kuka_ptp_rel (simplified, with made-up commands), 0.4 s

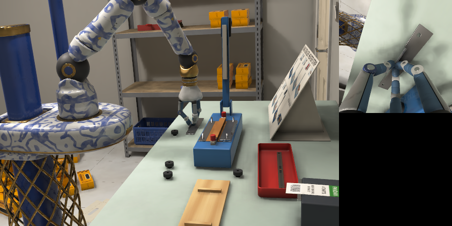R joints -12 40 26 114 -31 33 59, 412 232 887, 0 0 -100, 100 1 0, 0, tips 0 -10 146, 4 4 145, -6 4 145. Torso joints 593. Base. Camera 764 -1236 1367, -28 92 -28, 96 27 -7

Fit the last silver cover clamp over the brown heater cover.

PTP_REL {A1 5.49, A2 -9.31, A3 6.18, A4 -0.68, A5 7.49, A6 9.54, A7 -6.53}
GRIP(16.9)
